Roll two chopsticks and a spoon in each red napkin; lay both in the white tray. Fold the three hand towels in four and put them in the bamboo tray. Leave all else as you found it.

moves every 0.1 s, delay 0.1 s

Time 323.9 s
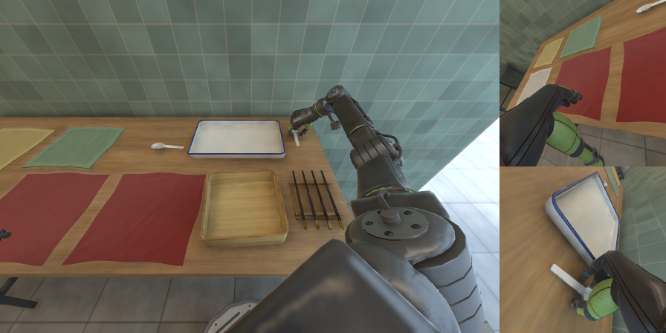C546 R557620418501594534400500501016t515525624i515569625m506543574r490540566l479539560e581577332 L384591278501600499558499418096t515512623i521394624m504394625r487393622l472396602e384588197 E464546

Rt500503500i500496500
Rt500503500i500496500
Rt500504500i500496500
Rt500504500i500496500
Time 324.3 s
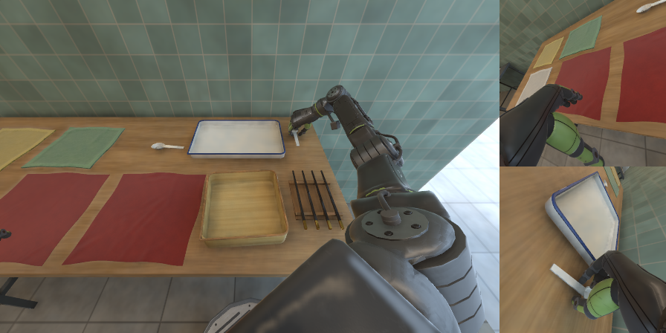C546 R557620418501594534400501501010t515529624i515565625m506543574r490540566l479539560e581577332 L384591278501600499558499418096t515512623i521394624m504394625r487393622l472396602e384588197 E464546

Ri500495500
Rt500504500i500495500
Ri500495500
Rt500501499i500498499
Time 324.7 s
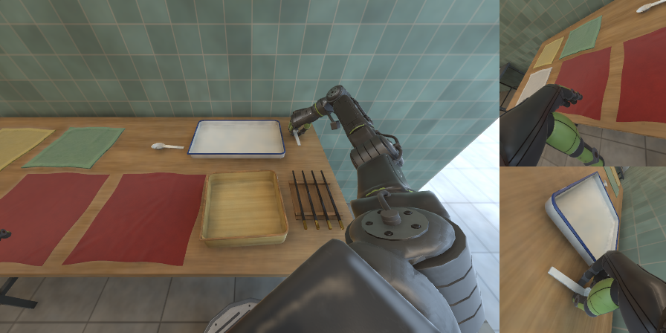C546 R557620418501594534400501501005t515532624i515560626m506543574r490540566l479539560e581577332 L384591278501600499558499418096t515512623i521394624m504394625r487393622l472396602e385588197 E464546

Rt501506498i501493497m500500498r500500498l500500499
R500495499t501512496i502488495m500500497r500500497l500500497
R500490498t501514496i502487496m500500497r500500497l501500497
R500486497i502489496m500500497r500500497
R500486497t502513496m500500497r500500497l501501498
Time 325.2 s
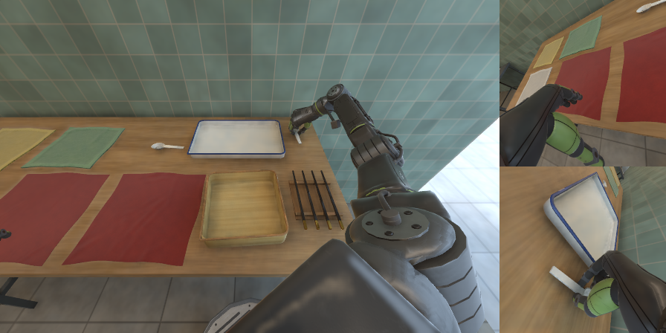C546 R557618418501594534400501501003t515533624i516558625m506544572r490540564l479539557e582576331 L384591278501600499558499418096t515512623i521394624m504394625r487393622l472396602e384588197 E464546

R500486497i502488496m500500497r500500497l500500498
R500486497m500500497r500500497l500500498
R500487497m500500497r500500497l500500498
R500488498
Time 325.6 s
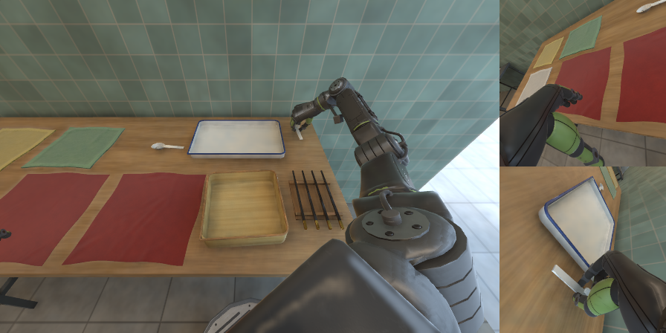C546 R557613417501594534400500501003t515534624i516559625m506544568r490540560l479540555e583575331 L384591278501600499558499418096t515512623i521394624m504394625r487393622l472396602e384588197 E464546

R500492498m500500497r500501498l500501498
hold
hold
Rm500501498r499501499l500501499
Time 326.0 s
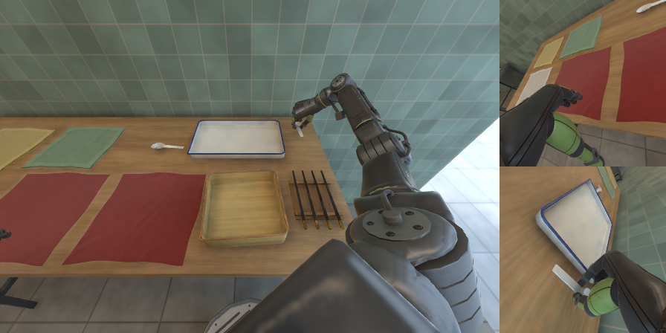C546 R557610417501594534400500501003t515534624i516559625m506544564r491541557l479541552e584574331 L384591278501600499558499418096t515512623i521394624m504394625r487393622l472396602e384588197 E464546

R498497498 L499499498
R493492491499503500500 L494498497
R488485483499506500500r500502499 L489498495
R484482479498506500500 L487498494
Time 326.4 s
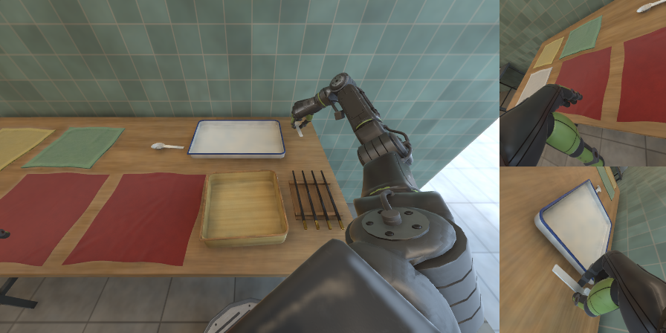C546 R556609415501594533400500502003t515534624i516559625m506545563r490541557l478542551e585574330 L383591278501600499558499418096t515512623i521394624m504394625r487393622l472396602e384587196 E464546

R482481477498506501500 L486497493
R481481477498507501500 L485497494
R481481477498508501500 L485498494
R480481476498508501500 L485498494
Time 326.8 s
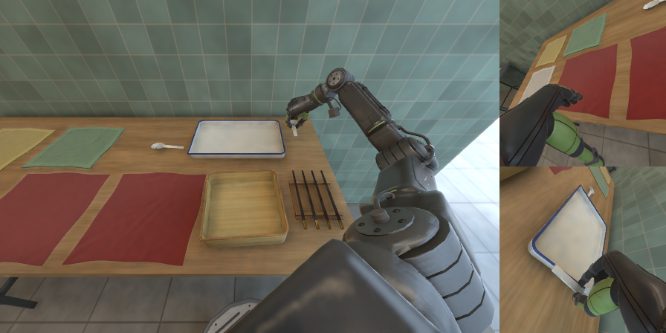C546 R548601406504595531401500512003t515534624i516559625m506545563r490543556l478542551e594573325 L377590276501600499558499418096t515512623i521394624m504394625r487393622l472396602e384586194 E464546

R478482475498508500500e512485494 L485497494
R477483474498508500500e510485495 L485497494
R476485474498509501500e508489495 L486497493
R475489474499510501500e504495497 L486497493
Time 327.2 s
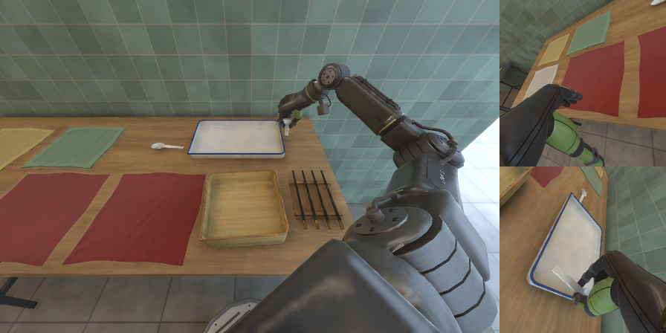C546 R538594395507596527403500524003t515534624i516559625m506545563r490543556l478542551e600567321 L370589274501600499558499418096t515512623i521394624m504394625r487393622l472396602e384584191 E464546

R474493473499510501500e502496499 L487498494
R473496472499510501500e499500501 L488498494
R472497472500510500500 L488498493500500501500
R470498472500511500500 L488497493
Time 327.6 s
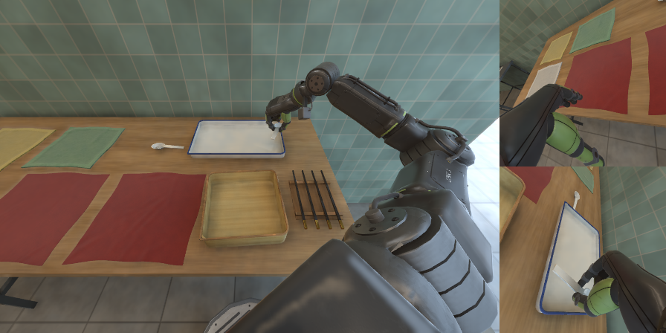C546 R525591382510597524408500539003t515534624i516559625m506545563r490543556l478542551e600567321 L364589272501600500558499418096t515512623i521394624m504394625r487393622l472396602e384583188 E464546

R469498471500511501500 L488498494
R468498470500511501500 L489498494
R467499469500512500500 L490498494
R467499469500513500500 L490498494
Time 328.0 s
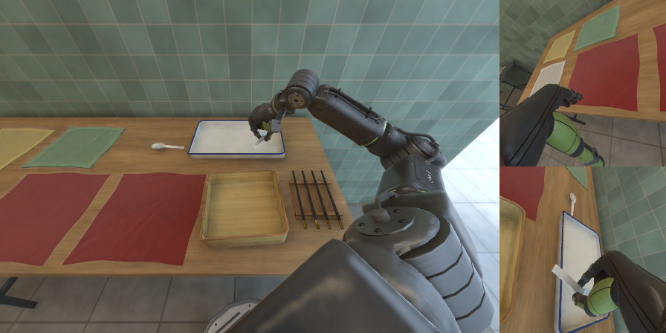C546 R511591369514597522416499554003t515534624i516559625m506545563r490543556l478542551e590575328 L359588269501600500558499418096t515512623i521394624m504394625r487393622l472396602e384581186 E464546

R466498469500512500500 L490498494
R466499469500512500500 L490498493
R466499469500513500500e447509518 L491498493
R466499470500513500500e450494518 L492497494
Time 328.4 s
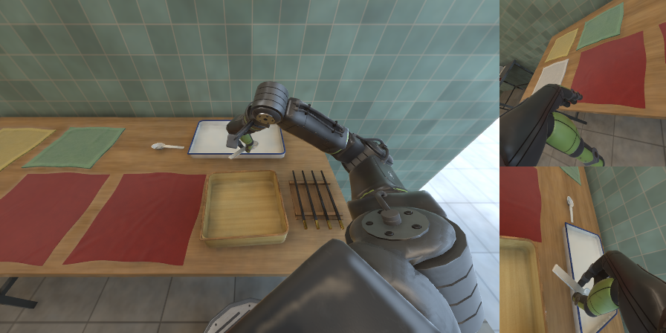C546 R496592356517597519428499569003t515534624i516559625m506545563r490543556l478542551e569581336 L354588267501600500558499418096t515512623i521394624m504394625r487393622l472396602e384580184 E464546

R466498470500512500500e450484516 L491497495
R466499471500512500500e451478514 L491497495
R466500472500512500500e455463514 L491498494
R467500473500512500500e456453511 L492498494
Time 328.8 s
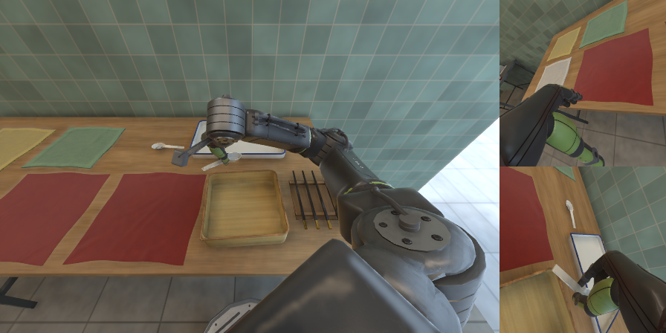C546 R483592345521597516440500580003t515534624i516559625m506545563r490543556l478542551e553576341 L351587265501600500557500418096t515512623i521394624m504394625r487393622l472396602e384580184 E464546

R468499475500512500500e455453505 L492497494
R469500476500511500500e453459498 L491497495
R470501477500511501500e454466493 L491497496e499498500
R470503478500511501500e455474489 L492497496e498500503
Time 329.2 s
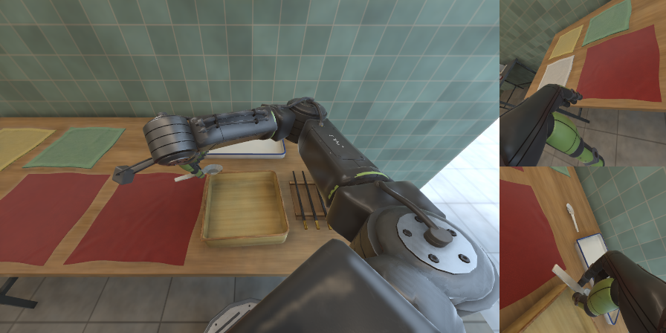C546 R468593333524596512455500589003t515534624i516559625m506545563r490543556l478542551e533556344 L346587263501600500558499418096t515512623i521394624m504394625r487393622l472396602e384579183 E464546

R470505478500510501500e457482486 L492496495499500500500
R471508479500510501500e457485482 L491496495
R472511480500510501500e460485480 L492497496
R472513481500509500500e462487478 L492497496
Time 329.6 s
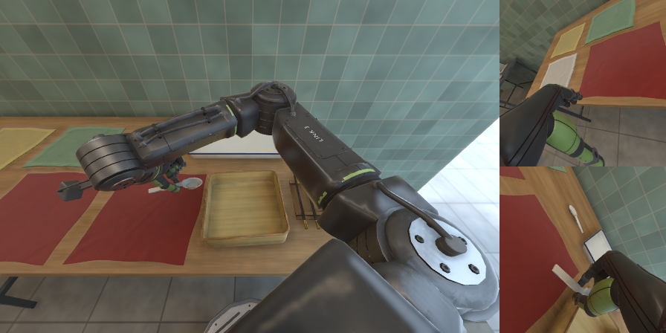C546 R453596323525596507473500596003t515534624i516559625m506545563r490543556l478542551e509545335 L341586261501600499557499418096t515512623i521394624m504394625r487393622l472396602e383577183 E464546

R473514482500509500500e464495477 L492496496
R474515483500509501500e468505478 L493496496
R475516484500509501500 L493497497
R476516485500508501500 L493497497
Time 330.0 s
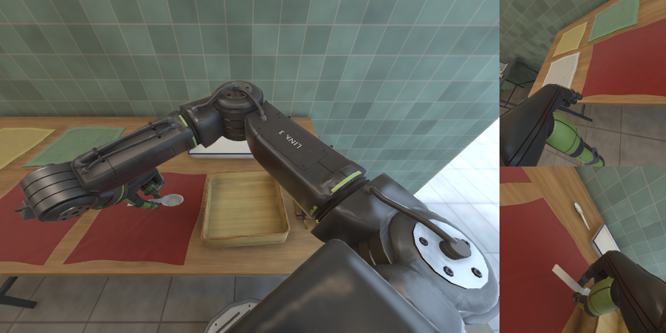C546 R442602316526596504485500599003t515534624i516559625m506545563r490543556l478542551e498544328 L338585259501600499557499418096t515512623i521394624m504394625r487393622l472396602e383577184 E464546

R477516486500507501500 L493496497
R478515487500507501500 L494496497
R481513488500507501500 L495497497
R489507493 L498498498
